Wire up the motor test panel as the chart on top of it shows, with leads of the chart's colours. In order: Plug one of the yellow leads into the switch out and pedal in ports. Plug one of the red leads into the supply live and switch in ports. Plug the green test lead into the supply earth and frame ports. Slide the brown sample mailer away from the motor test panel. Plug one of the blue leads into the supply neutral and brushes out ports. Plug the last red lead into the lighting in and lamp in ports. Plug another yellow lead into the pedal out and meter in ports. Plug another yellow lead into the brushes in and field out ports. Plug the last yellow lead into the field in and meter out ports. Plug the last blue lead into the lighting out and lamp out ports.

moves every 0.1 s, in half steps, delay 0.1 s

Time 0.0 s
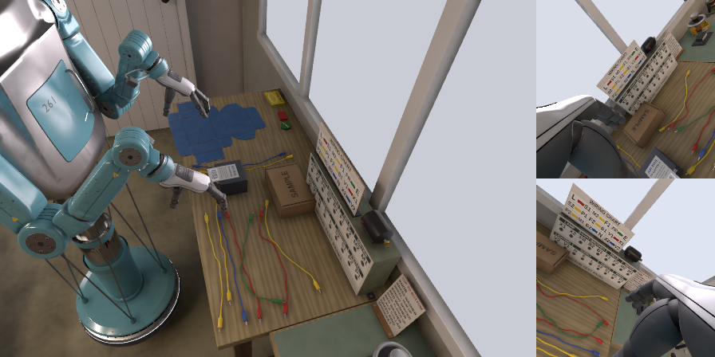C547 R462660384500600500600500501096t515488623i521606624m504606625e385655361 L442652466500600500400500499096t515512623i521394624m504394625e379659490

hold
Lm500502500
Li498500500m500519499
Li496500500m500544485
Li495500500m501554462
Lm502540457
Li498500500m502516470
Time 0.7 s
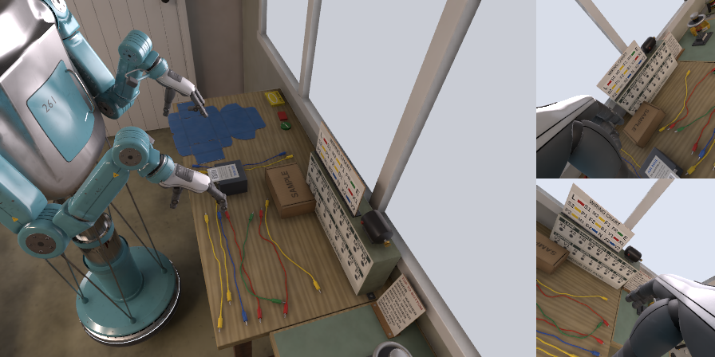C547 R462660384500600500600500501096t515488623i521606624m504606625e385655361 L442652466500600500400500499073t515512623i516395624m505452590e379659490

Lm501504488
Lm500501494
Lm500500495
Rm500498500
Ri498500500m500481499
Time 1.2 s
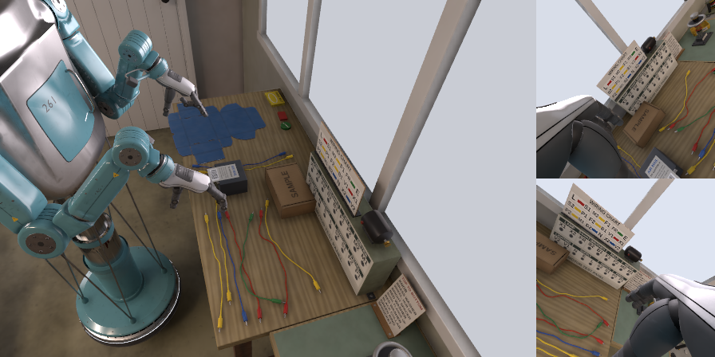C547 R462659384500600500600500501096t515488623i521606624m504606625e385655361 L442652466500600500400500499072t515512623i515394624m506456574e379659490

Ri496500500m500456485
Ri495500500m501446462
Rm502460457
Ri498500500m502483470
Rm501496488
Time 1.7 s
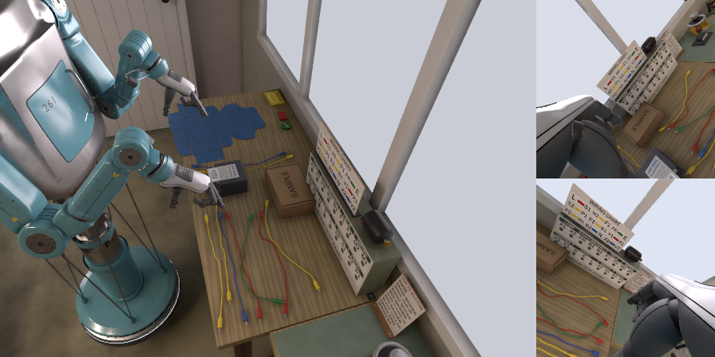C547 R462659384500600500600500501071t515488623i516604624m506544582e385655361 L442652466500600500400500499072t515512623i515394624m506456574e379659490

Rm500499494
Ri500499500m500500495
R502500510498500500500t500506501i500494501 L507502511504498499500t500494502i500505502e508498515
R504498524492500500500t500511501i500489501 L519504528508496500500t500489502i500511502e521494536
R509496545485498500500t500512501i500486498e526488512 L533506549515494500500t500489501i500511501e530488546
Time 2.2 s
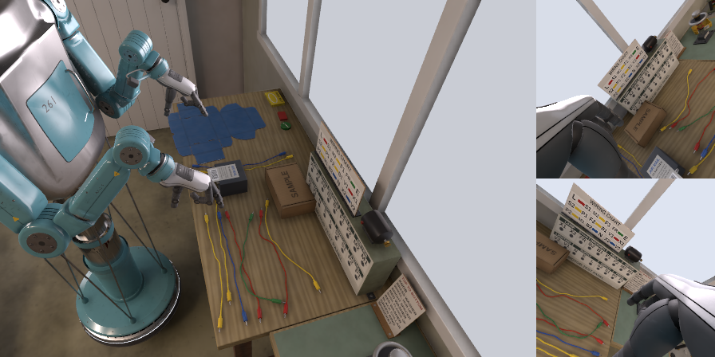C547 R462659386500600498600500501062t515494624i516598625m506543574e386655362 L444652468500600503400500498064t515507625i516400626m506456574e381658493

R513494561481498499500t500511499i499486492e538480511 L545508565519492501500t500490499i500512496
R513494569477498498500t500511493i500487484e547472515 L552508574523490500500t500492495i500510491
R513494575475498498500t500513485i501489486e554466517 L552508576523490502500t500490490i500512484
R515494577475498498500t500510484i501490491e560460524 L553510577523490502500t500488483i500511486
R515494577475498498500t500508489i501490497e553462540 L553510577525490500500t501490487i501510492
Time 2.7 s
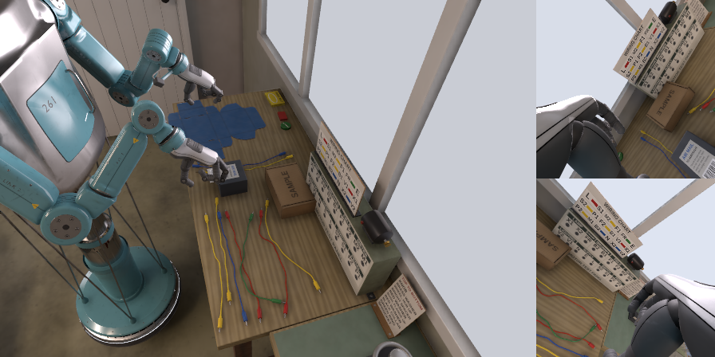C547 R465658403502597476600499503031t516514611i516576608m506543574e399647367 L456654488497597522401499489035t516488615i516422610m506456574e389654504

R514494573477498500500t501511495i500494499 L552510576525490500500t501489492i502510498
R513494569479498499500t502510498i501495500 L552508574523492500500t501490497i501506499
R510496557481498499500t501503499i501496500 L545508563520492499500t500495499i500505500
R508498541487498499500t501500500i500497500 L533506549516494498500i500503500e509492510
R506498523494500500500t500499500 L519504528510496499500
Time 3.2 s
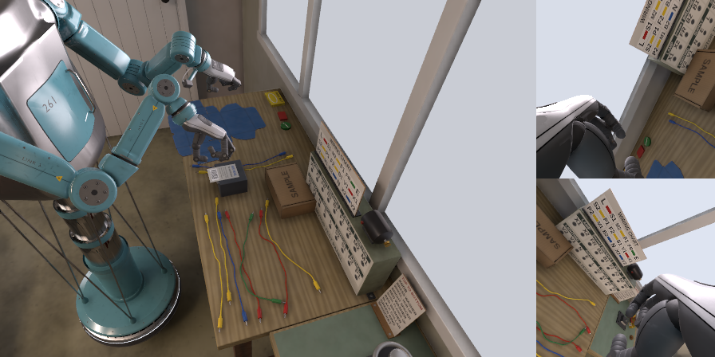C547 R469656419503591459600498504017t517523606i518567607m506543574e407640381 L468656507494591540402501481018t517477607i517432608m506456574e393650511

Rt500503500 L507500511t500498500
R500500502t499500500i500499500 Lt501496500
R498502500500500500500t500503499i501496499m500500499 Lt500499499i500502499
Rt500502500i500500501m500500501 Lt500500499i500501500
R500502500i500499500m500501500 L500504500t500500499i500501500
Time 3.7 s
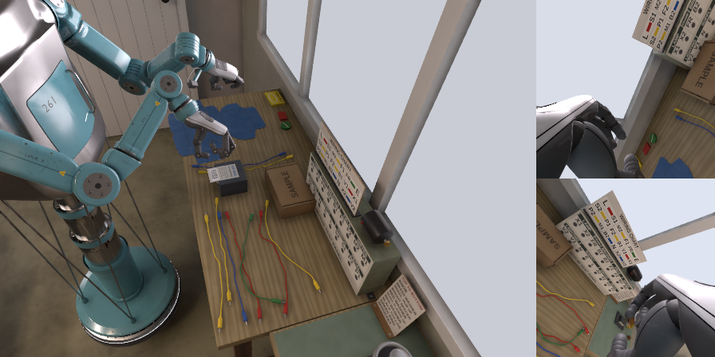C547 R469656420503591458600498504013t517526606i518565608m506543574e407640382 L469656508493591542402502481015t517475606i517434608m506456574e393650511

R502510500i499502500m500500501e497512503 L500510500t501496499i501504498m500500498e499512494
R500520500e494526508 L500520500t501493498i501507497m500500497e498524492
R500530500i500501500e494538508 L500530498t500499501i500499501m500500501e500534492
R500536500e496546507 L501538498i499496502m500500502e500542494
R500544500e496552507 L500546500e500548492
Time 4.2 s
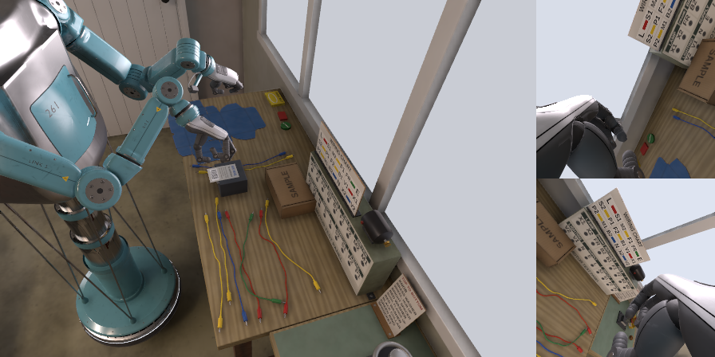C547 R469662420503591458600498504013t517527606i517566608m506543575e406647384 L469662508493591542402502481011t517472606i518435608m506456574e393656510

R500552500e494556508 L500552500e496552493
R500554500e493554506 L500552500e497550495
R500550500e495552505 L500550500e499548494
R500544500e498550507 L500544500e501546496
R500544500e500550506 L500544500e501546496
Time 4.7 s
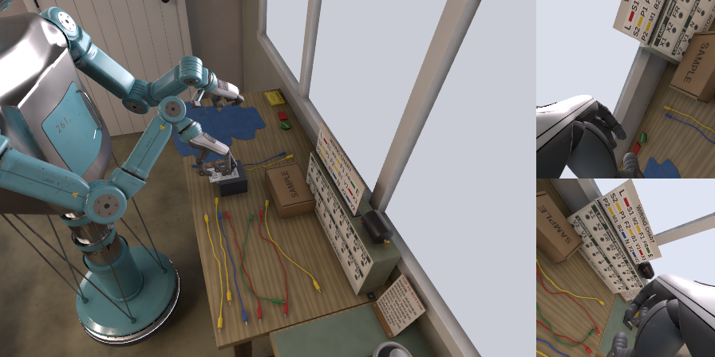C547 R469676420503591458600498504013t517527606i517566608m506543575e404662385 L469676508493591542402502481013t517472606i517434608m506456574e392670508

R500540500e501548504 L500540500e503546497
R500542500e501548504 L500542500e503546497
R502544500e499548504 L500544500e503546495
R500544500e499548504 L500544500e503546495
R500540500e501546506 L500540500e505544497
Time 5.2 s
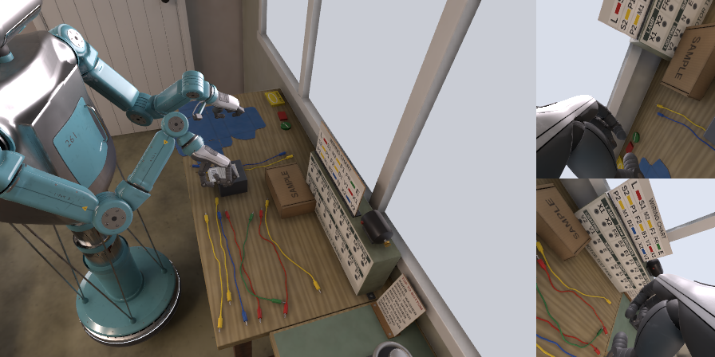C547 R469687420503591458600498504013t517527606i517566608m506543575e404674386 L469687508493591542402502481013t517473606i517434608m506456574e393682507

R500542500e501548506 L500542500e503546497
R500542500e501548506 L500542500e505546497
R500544500e501548506 L500544500e503548497
R500544500e501548506 L500544500e503546495
R500540500e501548506 L500542500e505546495
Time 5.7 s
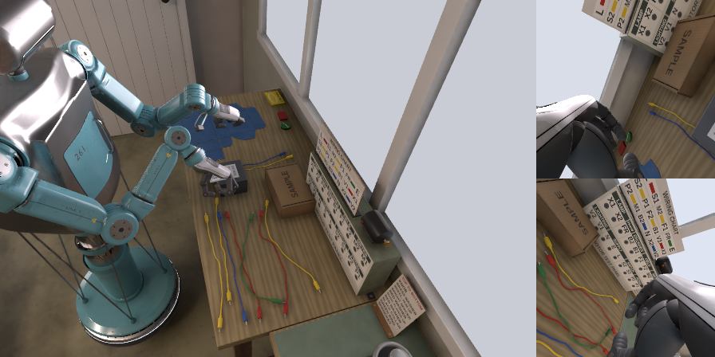C547 R469699420503591458600498504013t517527606i517566608m506543575e404688387 L469699508493591542402502481013t517473606i517434608m506456574e393695507

R500540500e503548505 L500540500e505546497
R500544500e501550506 L500544500e505548497
R500546500e500552506 L502546500e503548495
R500542500e501550506 L500542500e505546495
R500542500e501548506 L500540500e505546495
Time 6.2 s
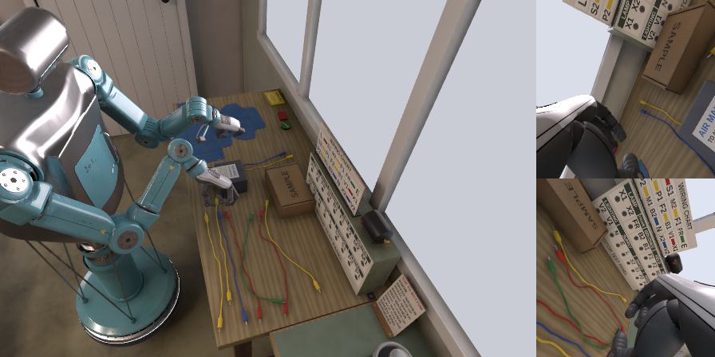C547 R469711420503591458600498504013t517527606i517566608m506543575e405701389 L469711508493591542402502481013t517473606i517434608m506456574e394707506

R500542500e500550508 L500540500e505546495
R500540500e500550508 L500540500e505548495
R500536500e502548510 L500538500e507548494
R500530500e505546511 L500532500e511546493
R500522500e503538512 L500522500e510536491
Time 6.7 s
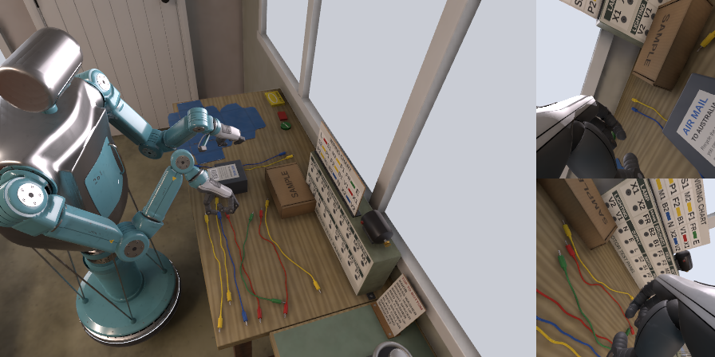C547 R469721420503591458600498504013t517527606i517566608m506543575e405714391 L469721508493591542402502481013t517473606i517434608m506456574e396720504

R500512500e499524511 L500512500e506522492
Re494508508 L498502500e500508494
hold
hold
hold
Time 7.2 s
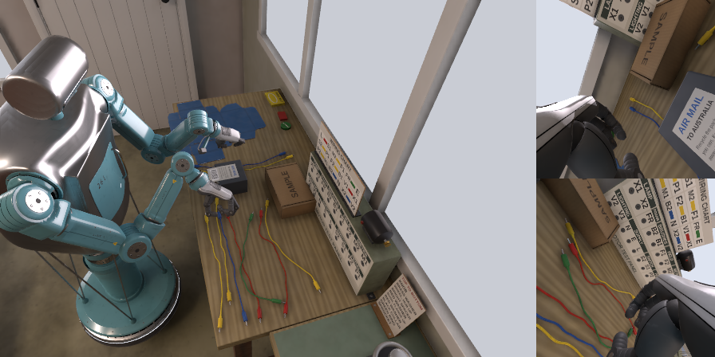C547 R469721420503591458600498504013t517527606i517566608m506543575e404717393 L469721508494591542402502481013t517473606i517434608m506456574e396723503

hold
B501499500
B503495502
B508487506
B513478510
B518470514
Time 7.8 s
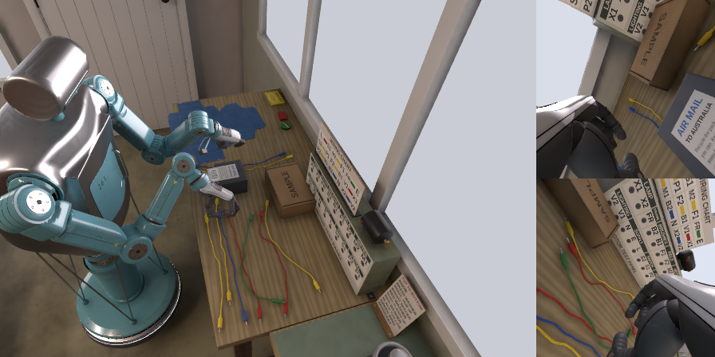C547 R471721418504591458600498505013t517527606i517566608m506543575e408717389 L470721506493591542402502480013t517473606i517434608m506456574e399723499

B522464517
B526458520
B529452522
B532448524
B534445525
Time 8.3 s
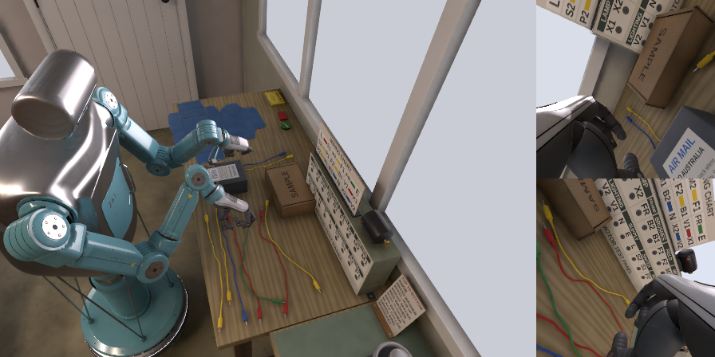C547 R486721405507591458599498513013t517527606i517566608m506543575e427717370 L479721493490591541404502473013t517473606i517434608m506456574e409723479

B536443527
B536442527
B536443527
B535444526
B533447525
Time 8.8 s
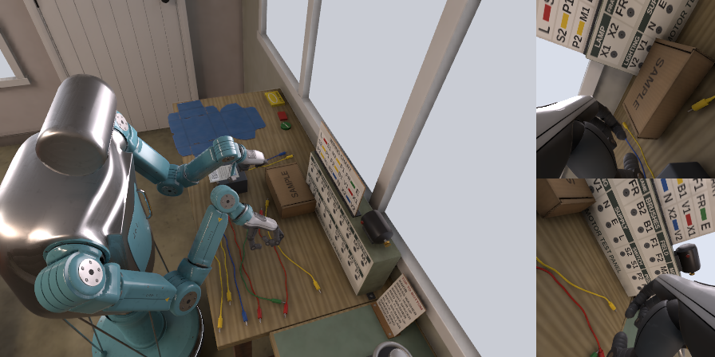C547 R510721389511591459597498523013t517527606i517566608m506543575e454717348 L494721475486591540407502463013t517473606i517434608m506456574e425723455

B531450523
B528455521
B524461518
B520467515
B516474512
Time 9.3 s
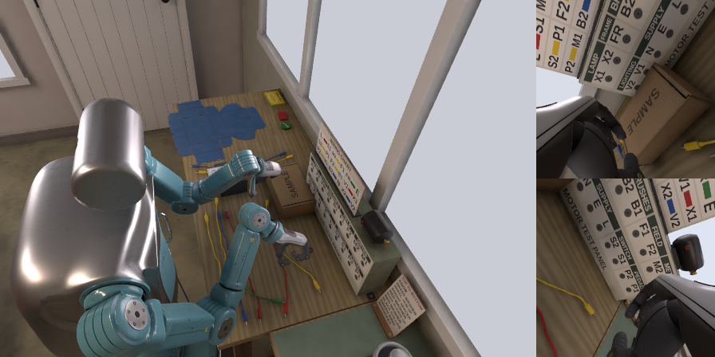C547 R531722378514591461595498531013t517527606i517566608m506543575e476717334 L507721462482591539411502455013t517473606i517434608m506456574e439723438

B511482509
B506490505
hold
hold
hold
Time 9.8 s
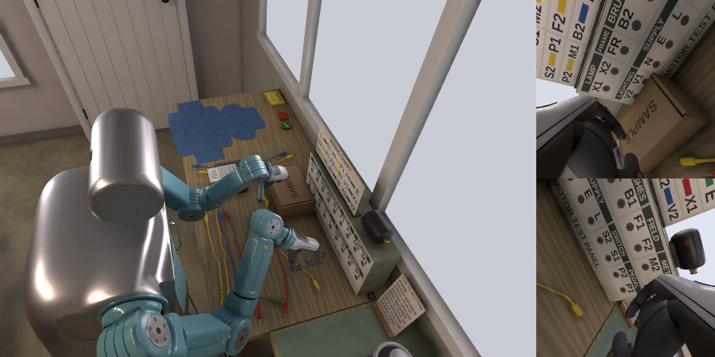C547 R535722376515591461595498533013t517527606i517566608m506543575e481717331 L510721460482591538412502453013t517473606i517434608m506456574e442723434

hold
hold
R498522500e502506485
R496546499e504510468
R498572500e511510454
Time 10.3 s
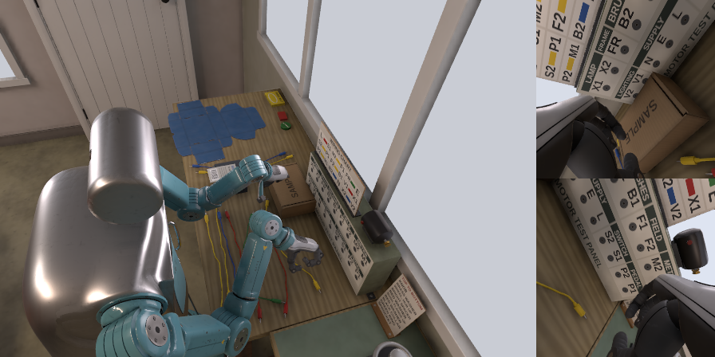C547 R534726376515591461595498533013t517527606i517566608m506543575e481718328 L510721460482591538411502453013t517473606i517434608m506456574e442723434

R507584504e519504454
R533576510e522496474
R558558516
R558536518502498500500
R545522513e522482507
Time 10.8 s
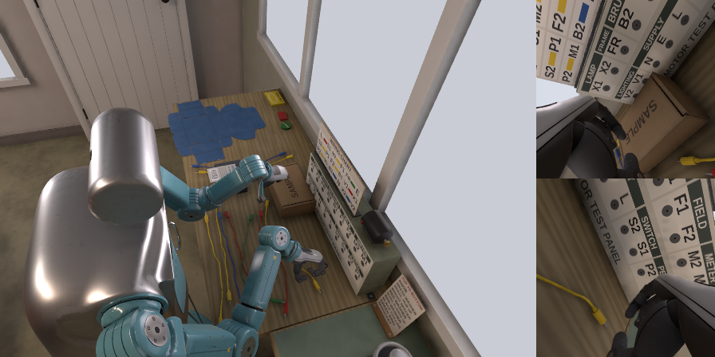C547 R543743379515591460595498533013t517527606i517566608m506543575e486716324 L510721460482591538411502453013t517473606i517434608m506456574e442723434

R527508508
hold
hold
R498500500
hold
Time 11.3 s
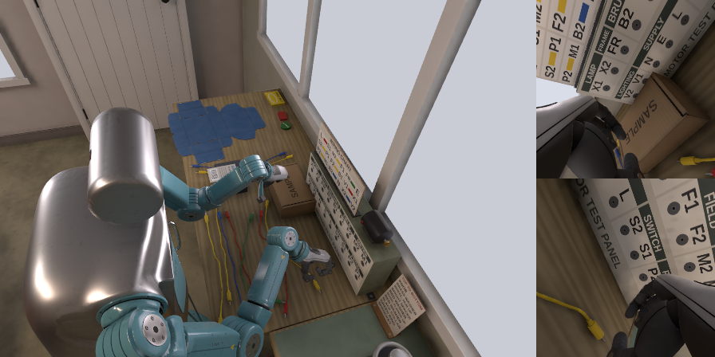C547 R547744380516591461594498533013t517527606i517566608m506543575e489715324 L510721460482591538411502453013t517473606i517434608m506456574e442723434

hold
R500518500498500500500
R500538500
R500552500
R500554500500498500500
R500544500
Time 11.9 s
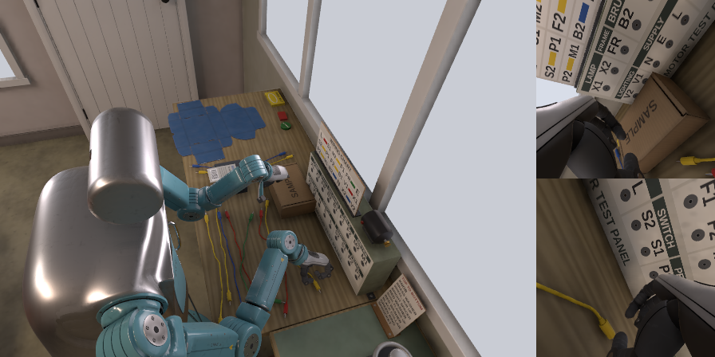C547 R547754380516590460594499534013t517527606i517566608m506543575e486716324 L510721460482591538411502453013t517473606i517434608m506456574e442723434

R500532498
R500516500
R500506500
hold
Rt501501500
